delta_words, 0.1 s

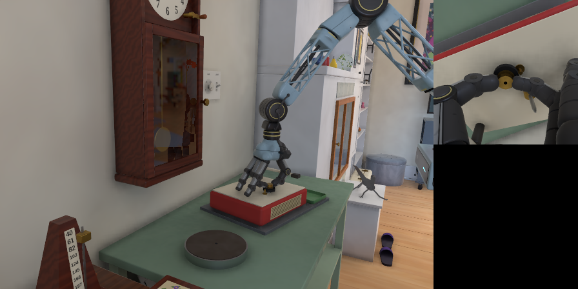R 199 371 1140, 1 100 0, -92 1 -40, 18, tips 0 -22 157, 30 105 172, 0 19 160, -30 107 171. Camera 1220, 0 19 98, 100 -2 0

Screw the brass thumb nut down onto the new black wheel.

R right 1 down 1 cw 9 close 15t500501500i500502499m500499500r500500500
